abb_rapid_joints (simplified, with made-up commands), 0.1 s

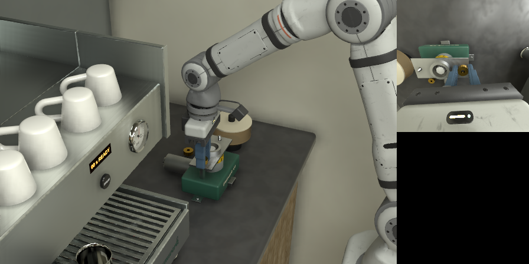R joints 12 17 112 0 51 165, 516 -95 98, 0 0 -100, -5 100 0, 23. Torso joints 502. Base. Camera 121 906 864, 32 -78 -54, -93 -37 0
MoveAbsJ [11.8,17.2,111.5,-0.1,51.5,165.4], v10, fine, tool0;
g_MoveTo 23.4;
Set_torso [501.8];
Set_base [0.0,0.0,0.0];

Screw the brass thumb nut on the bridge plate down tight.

MoveAbsJ [11.8,17.2,111.5,-0.1,51.5,166.9], v10, fine, tool0;
g_MoveTo 14.6;
Set_base [-0.1,0.0,0.0];
